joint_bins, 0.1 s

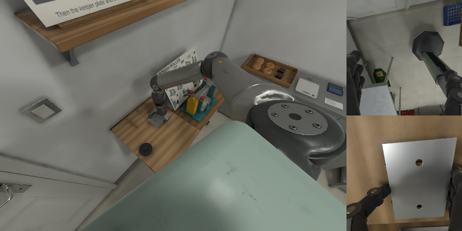R joints 74 36 -107 79 -61 -8 118, 537 -250 26, 0 0 -100, 96 27 0, 88, tips 0 -29 144, 23 77 146, 0 77 145, -23 77 146. L joints 21 147 -8 115 -83 57 -166, 294 470 577, 0 -2 -100, 0 -100 2, 126, tips 0 76 145, 23 -74 147, 0 -74 147, -23 -74 147. Torso joints 932. Base. Head -36 56. Camera 112 -41 766, 45 -33 -83, -59 -81 0

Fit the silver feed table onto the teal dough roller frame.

134 132 131 138 120 128 132 149 128 128 128 128 128 128 128 128 128 128 128 128 128 128 128 128 128 128 128 255 128 128 128 128 128 128 128 128 128 128 128 128 128 128 128 128 128 128
